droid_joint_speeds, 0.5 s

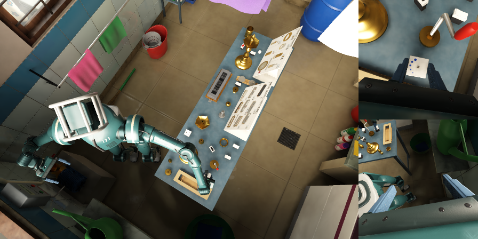R joints 17 60 23 141 -70 98 -6, 295 -231 1174, 27 58 -77, 90 -43 0, 110. L joints 76 70 -124 57 -83 73 149, 279 649 829, -46 16 -87, 33 94 0, 44. Torso joints 468. Base. Camera 369 547 2437, -30 -7 -95, -2 100 -6

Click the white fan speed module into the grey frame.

[0.00, 0.00, 0.00, 0.00, 0.00, 0.00, 0.00, 0.00, 0.14, 0.15, 0.03, 0.55, -0.42, 0.03, 0.13, 0.65, -0.001, 0.000, 0.000, 0.000]
